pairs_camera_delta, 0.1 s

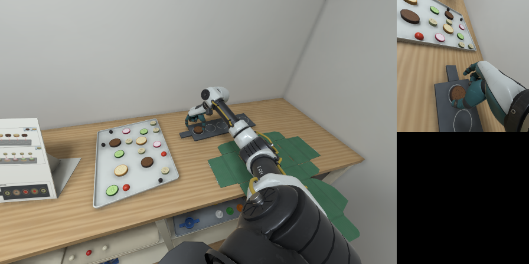R -17 -31 825, -3 74 67, -96 -22 20, 52, tips 15 1 124, 15 93 125, 7 44 70, -10 41 60, -22 41 54. Base. Head -46 40. Camera 586, 3 -74 -67

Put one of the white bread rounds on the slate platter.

position x=-39 y=+14 z=-32 rotation rx=+0.0 ry=-1.5 rz=-1.4 grip=-2 thumb thumb_x=+0 thumb_y=+1 thumb_z=+0 index index_x=+0 index_y=-1 index_z=+0 middle middle_x=+0 middle_y=+0 middle_z=+4 ring ring_x=+0 ring_y=-2 ring_z=+3 little little_x=+1 little_y=-1 little_z=+3 | base forward=+0 left=+0 turn_left=+0.0
